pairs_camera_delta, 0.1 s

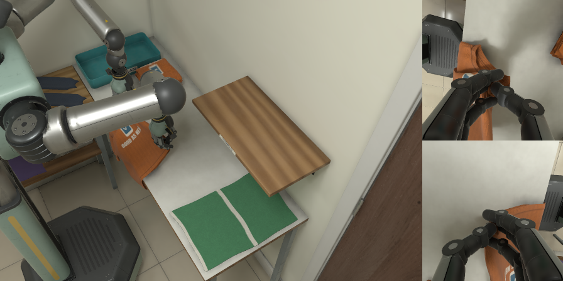R -170 9 1582, 9 63 77, -76 54 -36, 0, tips 0 -3 143, 23 -5 143, 0 12 150, -23 -5 143. L -353 -161 1722, 0 63 78, 76 -51 41, 0, tips 0 6 144, 23 6 143, 0 -10 150, -23 3 143. Base. Camera 2130, 1 -62 -78

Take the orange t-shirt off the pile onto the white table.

R: position x=+6 y=-1 z=+6 rotation rx=+0.0 ry=+0.8 rz=-0.6 grip=+1 thumb thumb_x=+0 thumb_y=+11 thumb_z=-6 index index_x=+0 index_y=+0 index_z=+0 middle middle_x=+0 middle_y=-19 middle_z=-8 ring ring_x=+0 ring_y=-1 ring_z=-1 | L: position x=+5 y=+1 z=+5 grip=+1 thumb thumb_x=+0 thumb_y=-11 thumb_z=-6 index index_x=+0 index_y=+0 index_z=+0 middle middle_x=+0 middle_y=+17 middle_z=-7 ring ring_x=+0 ring_y=+0 ring_z=+0 | base forward=+0 left=+0 turn_left=+0.0
